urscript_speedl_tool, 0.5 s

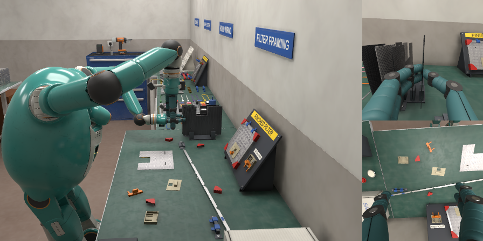R -32 354 1141, 0 100 0, -6 0 100, 126, tips 0 -75 146, 12 74 147, -12 74 147. L 11 556 1775, 100 2 7, 7 1 -100, 0, tips 0 7 145, 12 -7 146, -12 -6 146. Base. Camera 676, 0 30 95, 100 0 0

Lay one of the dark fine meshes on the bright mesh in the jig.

speedl(in_tool([0.000, 0.000, 0.000, 0.00, 0.00, 0.00]), a=5) # right
rq_move(0) # right
set_thumb([0.000, 0.000, 0.000]) # right
set_index([0.000, 0.000, 0.000]) # right
set_middle([0.000, 0.000, 0.000]) # right
speedl(in_tool([0.110, 0.052, -0.043, -0.35, 0.30, 0.35]), a=5) # left
rq_move(255) # left
set_thumb([0.000, 0.000, 0.000]) # left
set_index([0.000, 0.000, 0.000]) # left
set_middle([0.000, 0.000, 0.000]) # left
set_base([0.000, 0.000, 0.000])
